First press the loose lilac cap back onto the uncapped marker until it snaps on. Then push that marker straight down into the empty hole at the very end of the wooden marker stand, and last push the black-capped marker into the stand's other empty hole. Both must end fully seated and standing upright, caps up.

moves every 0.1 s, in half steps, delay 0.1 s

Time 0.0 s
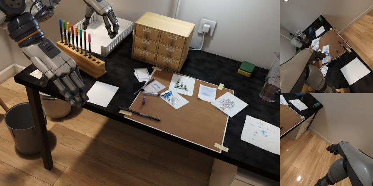C540 R462605370500600500593500463096t515488623i521606624m504606625r487607622l472604602e406568321 L471612470501600499407501537096t515512623i521394624m504394625r487393622l472396602e408613502

hold
Lm500502500
Li498500500m500519499r500511501l500502501
Li496500500m500544485r500542494l502524507
Li495500500m502554462r502563467l506554496
Lm502539457r503549448l507560468
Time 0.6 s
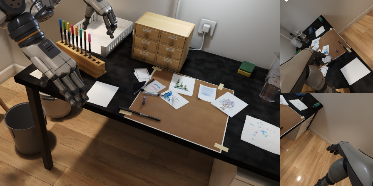C540 R462605370500600500593500463096t515488623i521606624m504606625r487607622l472604602e406568321 L471612470501600499407501537085t515512623i518395624m504429616r487425619l473412608e408613502

Li498500500m502516470l505537455
Ll501510466
Lm500501494l500500486
Lm500500496r500500498l500498495
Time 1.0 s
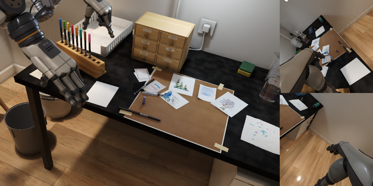C540 R462605370500600500593500463096t515488623i521606624m504606625r487607622l472604602e406568321 L471612470501600499407501537072t515512623i515395624m506456578r490460571l478462564e408613502

Rm500498500 Lm500500497r500499496l500499497
Ri498500500m500481499r500489501l500498501
Ri496500500m500456485r500458494l502476507 Lr500500498
Ri495500500m502446462r502437467l506446496
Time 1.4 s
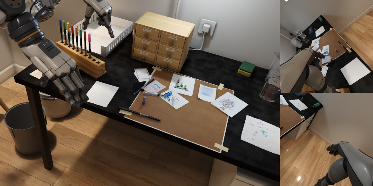C540 R462605370500600500593500463096t515488623i520606624m504593625r487598622l472602604e406568321 L471612470501600499407501537072t515512623i515394624m506456575r490459567l478461560e408613502

Rm502460457r503451448l507440468
Ri498500500m502484470l505463455
Rl501490466
Rm500499494l500500486
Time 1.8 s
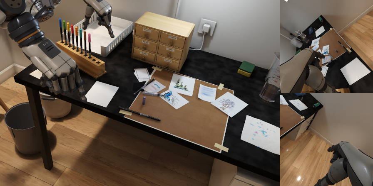C540 R462605370500600500593500463071t515488623i516605624m506544579r490540572l479537570e406568321 L471612470501600499407501537072t515512623i515394624m506456574r490460567l478461560e408613502

Rm500500496r500500498l500502495
Rm500500497r500501496l500501497
Le507508495
Rr500500498
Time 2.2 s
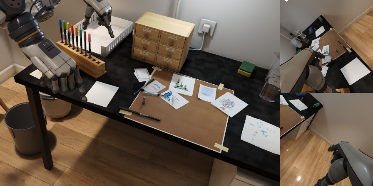C540 R462605370500600500593500463072t515488623i515606624m506544575r490540568l478539560e406568321 L471612470501600500407501537072t515512623i515394624m506456574r490460567l478461560e408613502

Rt500503501i500497501r500500499 L502502500t500497501i500503501e511512492
R503508507507504505500t500512501i500489501 L516514502502502498500t500488502i500511502e509512493
R506518513515508510500i500489501 L535530507505504497500t500489501i500511501
R509524518520512513500t500511500i500487496 L551544512509506497500t500489500i500513497
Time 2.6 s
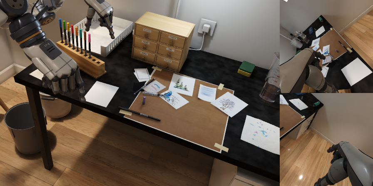C540 R463606371497600503592504461059t515496625i515597625m506544575r490540566l478539560e406568321 L474615470502600501407501538060t515505625i515403626m506456574r490460567l478461560e410615500

R511528520524514516500t500509495i500487488 L558552515509508495500t500492496i500511491
R511532522526514518500t500511489i501486483 L562556516509508493500t500490490i501514483e505504497
R511532522526516518500t501512483i501489487 L563556514509508493500t501488483i501511486e511498496
R511530522526516516500t501510487i501490494 L563554514509508493500t501490486i501510492
